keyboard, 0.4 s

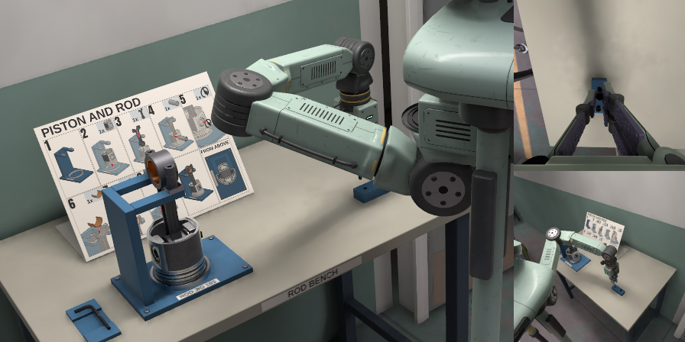R 128 855 1604, 0 100 1, -56 0 83, 10. Base. Camera 1711, -5 47 88, 99 11 0

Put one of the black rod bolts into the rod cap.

> a69 r73 s34 q12 x10
